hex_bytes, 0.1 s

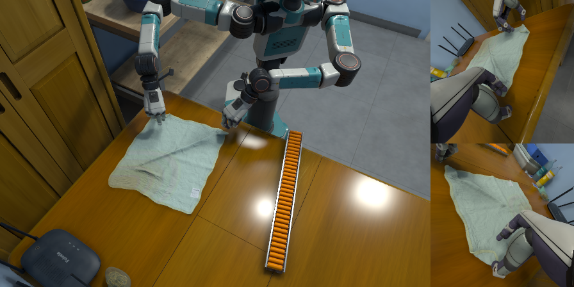R -213 986 823, -3 99 10, 23 10 -97, 45, tips 6 4 121, 21 56 121, 4 72 122, -8 29 64, -17 31 56. L 71 990 798, 4 100 2, 86 -4 50, 31, tips 15 -25 122, 24 -70 123, 6 -70 123, -9 -32 78, -18 -32 70. Camera 1791, 0 82 58, 100 0 0

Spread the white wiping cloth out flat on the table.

7FC80185A8008008008218008008008008008008008008008008008008008008008027FE7F4800800800AC0800800800800800800800800800800800800800800800
